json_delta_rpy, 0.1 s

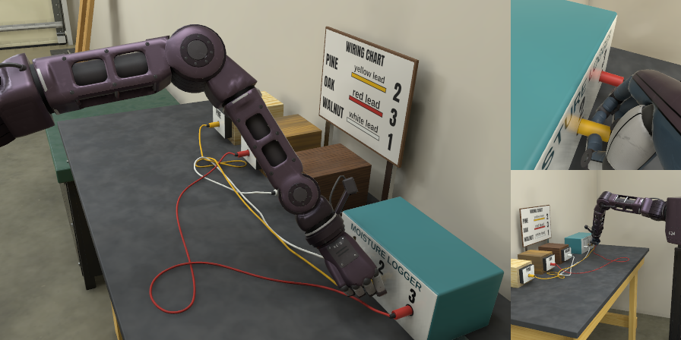R 81 -745 37, 27 -44 -85, -90 -44 -6, 2, tips 11 27 90, 15 46 92, 6 38 53, -9 36 47, -18 35 43. Base. Camera -574 -595 586, 88 6 -46, 8 -100 2

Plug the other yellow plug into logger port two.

{"arm": {"position": {"x": -2.3, "y": 2.6, "z": 0.2}, "grip": 0.00}}
